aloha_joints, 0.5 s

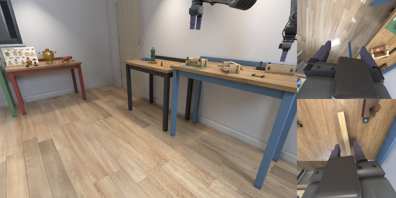R joints -43 82 -60 95 14 -11 88, -60 -532 972, 0 0 -100, -9 -100 0, 44. L joints 23 -8 -40 88 23 -112 19, 462 -34 1194, 0 0 -100, 0 -100 0, 94. Torso joints 757. Base. Camera 63 1051 1148, 54 -75 -37, -82 -58 -1
[0.397, -0.148, -0.703, 1.537, 0.394, -1.961, 0.336, 1.00, -0.746, 1.425, -1.050, 1.660, 0.237, -0.191, 1.537, 0.47, 0.757, 0.000, 0.000, 0.000]

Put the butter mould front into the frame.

[0.397, -0.148, -0.703, 1.537, 0.394, -1.961, 0.336, 1.00, -0.685, 1.305, -1.030, 1.526, 0.162, -0.159, 1.493, 0.47, 0.757, 0.000, 0.000, 0.000]
